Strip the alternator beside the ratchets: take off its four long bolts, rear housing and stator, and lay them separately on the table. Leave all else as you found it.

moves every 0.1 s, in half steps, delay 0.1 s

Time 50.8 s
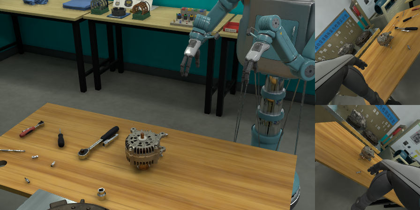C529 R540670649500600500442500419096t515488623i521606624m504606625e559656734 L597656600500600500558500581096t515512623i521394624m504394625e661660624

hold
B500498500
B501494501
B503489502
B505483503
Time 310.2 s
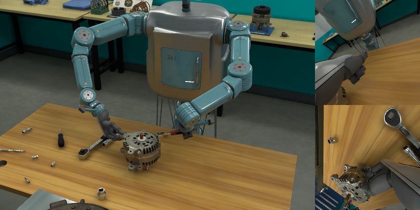C529 R465704564583500445500600500001t524536623i524555625m504548621e417633647 L532711557515599497526493404000t554400578i524457556m505460553e579645573

L441506592502398501500e581508501
L424504582503394499500e551504503
L417504562503402499500e520498500
L415506543502410501500e493492497
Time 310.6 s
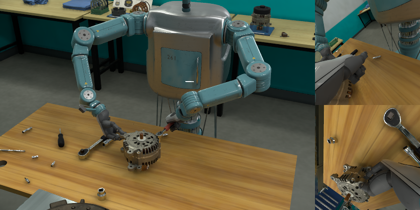C529 R465704564583500444499600500001t523536624i523555625m504548621e417633647 L518711575513599507584493446000t554400578i524457556m505460553e597646573

L420506526502420501500e472488494
L424506514502428501500
R506500496
L514506498501514498500
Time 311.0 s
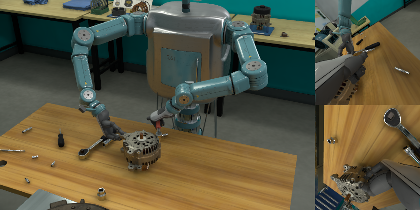C529 R465704564583500444499600500001t523536624i523556625m504548621e417633647 L502711581506599513600494498000t554400578i524457556m505460553e593643571

L562506488502558496500
L581506477502578496500e531526509
L584504463503588497500e516530509
L588506445503598497500e488518503
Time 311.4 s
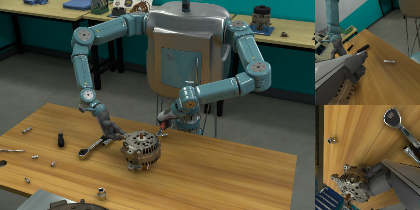C529 R465704564583500445499600500001t523536624i523556625m504548621e417632647 L514711578511599509592493461000t554400578i524457556m505460553e597645572

L582504425504606495500e452504498
L568504412504608495500e416496497
L548504408504602495500e388492500
L530504415504588495500e375492510
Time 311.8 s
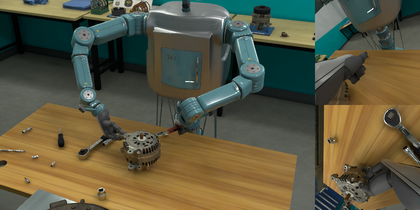C529 R465704564583501445499600500001t523536624i523556625m504548621e417632647 L530711562514599500542493410000t554400578i524457556m505460553e591646572

L514504434502566495500e384494518
L504504486502516496500e465500504
L494504539500466496500e552506493
L479506576499428497500e597512489
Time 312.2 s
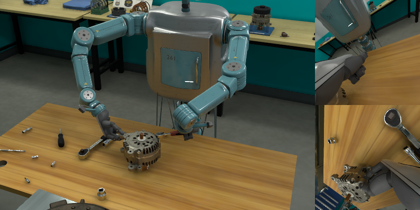C529 R465704564583500445499600500001t523536624i523555625m504548621e417632647 L532711553515599496515494401000t554400578i524457556m505460553e574645574

L462504590499408497500e603512496
L441506592501398498500e584512503
L425508580500396500500e553506504
L417508562502402501500e523500502
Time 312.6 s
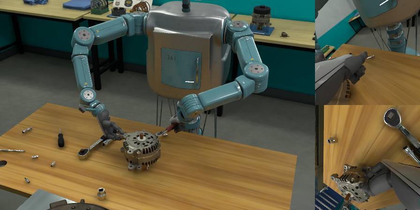C529 R465704564583500445499600500001t523536624i523556625m504548621e417633647 L523711572514599504573493432000t554400578i524457556m505460553e595647573

L419508543503412499500
L420508526503420499500
L425510515500428500500
hold
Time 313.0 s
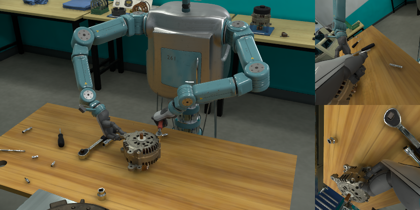C529 R465704564583500445499600500001t523536624i523556625m504548621e417633647 L505711580507599512599494488000t554400578i524457556m505460553e596645572

L516508498501516498500
L562508488502558496500
L581508477502578496500
L586504464504588495500
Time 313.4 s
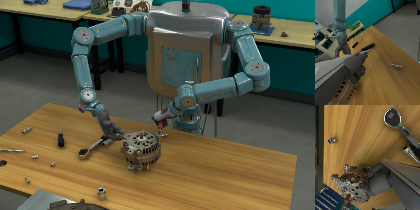C529 R465704564583500445499600500001t523536624i523556625m504548621e417633647 L510711579509599510597494475000t554400578i524457556m505460553e596645572

L587506447504598495500
L581506427503606497500
L568504412504608495500e417492495
L548504408504602495500e385488501
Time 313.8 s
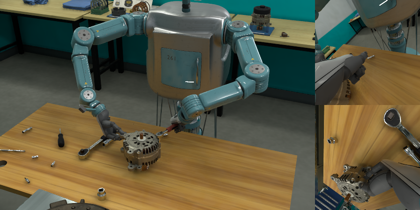C529 R465704564583501445499600500001t523536624i523556625m504548621e417632647 L527711567514599502558494419000t554400578i524457556m505460553e595647573

L530502415502588495500e373490509
L513502438502564495500e387494517
L502502490502514496500
L493504541499464497500
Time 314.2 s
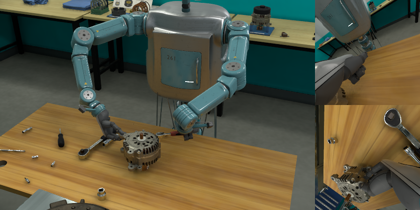C529 R465704564583500445499600500001t523536624i523556625m504548621e417632647 L532711552515599496509495401000t554400578i524457556m505460553e574644574

L479504576499428497500
L460504589499408497500e598508496
L439504591501398498500e579504500
L425504580501396498500e549502502
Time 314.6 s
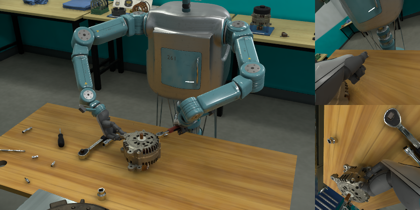C529 R465704564583500445499600500001t523536624i523556625m504548621e417633647 L526711567515599502559493420000t554400578i524457556m505460553e591646572

L417504562503402499500e519498502
L416506541502410501500e490490498
L419508525500420500500
L424508512500430500500
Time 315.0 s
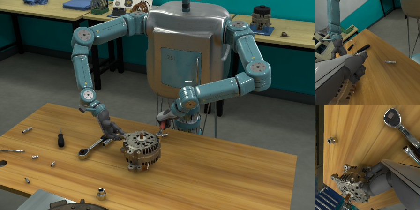C529 R465704564583500445499600500001t523536624i523556625m504548621e417632647 L509711579509599511597494477000t554400578i524457556m505460553e597645572

L465506504501468498500
L521506498501520498500
L564506489502560496500
L581504475503580497500e529526509
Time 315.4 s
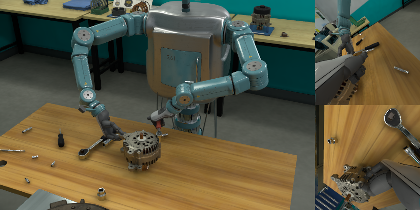C529 R465704564583500445499600500001t523536624i523556625m504548621e417632647 L506711580507599511599494487000t554400578i524457556m505460553e594643572

L585504462503590497500e512530508
Rt503531484i497481491m500501500 L587504443503600497500e481516503
L580502424504606495500e447500496
L566502411504608495500e412494496
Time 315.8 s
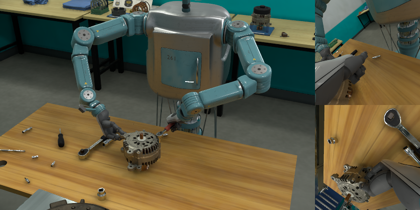C529 R465704564583501444499600500001t520536623i518557625m504549621e417632647 L524712571514599504571493430000t554400578i524457556m505460553e598647573

L547500409504602495500e385490501
L528500418504586495500e375490510
L510500443502560496500
L501500494502512496500
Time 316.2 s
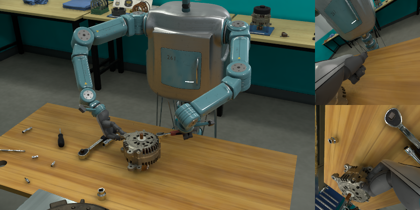C529 R465704564583500445499600499002t521537623i516559625m504549621e417633647 L532712553514599497514495401000t554400578i524457556m505460553e578645573

L493500541500464496500
Rt503529485m500500501 L479502576499428497500
L459502591499408497500e600510497
L439502591501398498500e581504501
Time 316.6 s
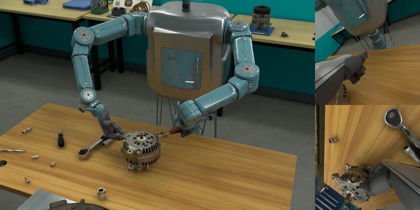C529 R465704564583500445499600499002t522537623i516559626m504549622e417633647 L530712562515599499544493410000t554400578i524457556m505460553e586647573

L425504580502396501500e551502503
L418504560502404501500e519498502
L416504541502412501500
Rt502529486i503476490 L418506527500420500500
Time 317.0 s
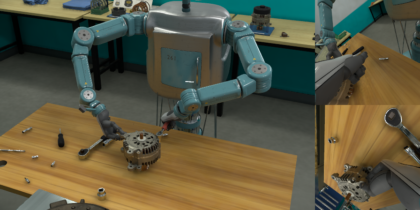C529 R465704564583500445500600499002t522537623i516559626m504549622e417633647 L514712578511599509592493462000t554400578i524457556m505460553e598647573

L424506514500428500500
L463504503502466501500
Rt499528486i498478490m500499498 L521504496503520499500
L563504487502560496500
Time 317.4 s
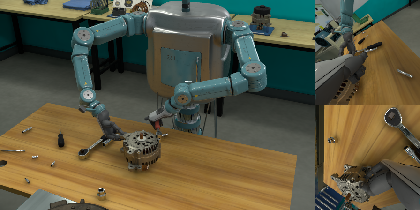C529 R465704564583500445500600500002t524537623i523558626m504549622e417633647 L502712581506599512600494497000t554400578i524457556m505460553e593645572

Rt500529486i499478490m500501500 L581502475502580496500
Ri503476490m500501501 L585502462503590497500
L584502446503598497500
L579502426503606497500
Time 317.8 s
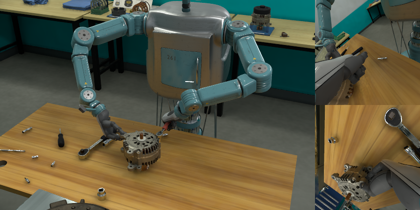C529 R465704564583500445500600499002t522538623i521559626m504550621e417633647 L519712575513599507583493444000t554400578i524457556m505460553e598646573

Rt499528486i496478490m500498499 L564500411506608496500e412492496
L547502405504602495500e384482498
Ri493479491 L525500415504586495500e373484509
L512500433502566495500e378492518
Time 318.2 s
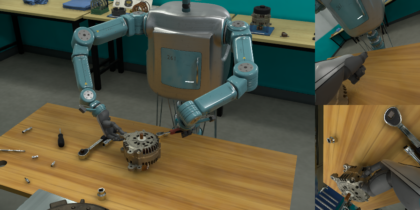C529 R465704564583500445500600500002t524536623i531558626m504548621e417633647 L532711557514599497525494403000t554400578i524457556m505460553e585645572

L504500462502538496500
Rt500529486
Ri489478490 L500502500
hold
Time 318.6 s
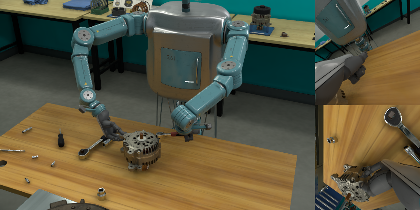C529 R465704564583500445500600500002t524537623i530558626m504548621e417633646 L533711550514599494502494400000t554400578i524457556m505460553e570644574

Rt502529486i493476489m500501501 L499500502502500496500
L497500521502482496500
L495502546501458498500
L484504570500434500500
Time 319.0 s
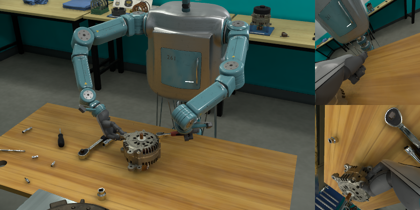C529 R465703564583500445500600499001t523538623i519560626m504549621e417633647 L532711552515599495512494401000t554400578i524457556m505460553e572644574

L468502586501414498500e603504491
Rt501527487 L447502593501400498500e587502497
L429504584503396499500e560502503
L419506567502400501500e530498502
